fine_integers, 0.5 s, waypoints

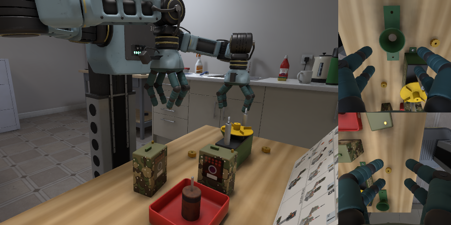R 361 -164 193, 1 0 -100, -100 1 -1, 33, tips 19 -25 131, 19 25 131, -19 25 131, -19 -24 131. L 438 139 142, 0 0 -100, 100 0 0, 69, tips 18 43 131, 19 -43 131, -19 -43 131, -19 43 131. Base. Camera 693 -576 298, -60 76 -25, 78 62 2
36149,-16409,19255,-22044,22195,-111,3323,1883,-2466,13100,1857,2477,13111,-1857,2463,13061,-1857,-2421,13069,43824,13861,14186,22230,22145,23,6918,1845,4271,13128,1857,-4267,13109,-1857,-4282,13123,-1857,4269,13110,0,0,0

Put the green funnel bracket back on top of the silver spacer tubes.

31133,-19079,11683,-22153,22277,22,3328,1883,-2460,13097,1857,2484,13106,-1857,2471,13056,-1857,-2521,13069,43286,14206,8122,22258,22151,-5,6939,1846,4290,13128,1857,-4363,13085,-1857,-4315,13123,-1857,4252,13088,-17,-7,0
